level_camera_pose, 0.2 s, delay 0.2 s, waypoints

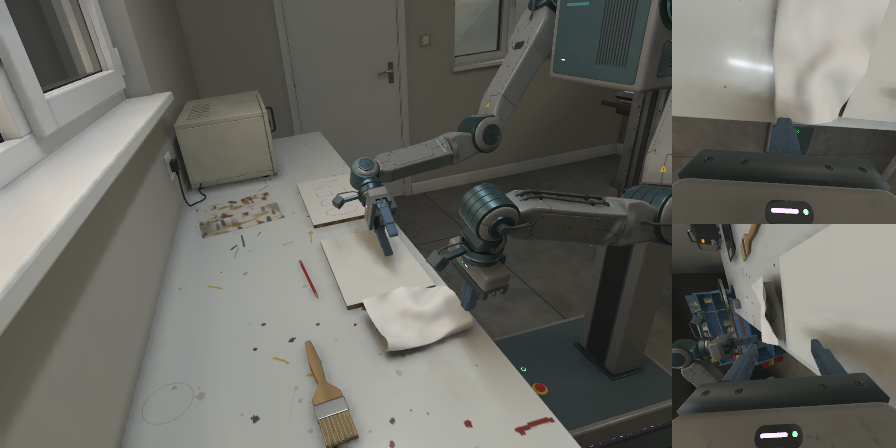R 69 487 839, 19 50 -84, -11 87 49, 76. L 187 503 617, -6 98 20, -31 -21 93, 0. Camera 565, -5 45 89, 99 11 0
R517622460519550416489587549076 L547626404494598520469479593000

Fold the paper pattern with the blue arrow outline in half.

R517622460519550416489586549076 L547633403494598520466479592000
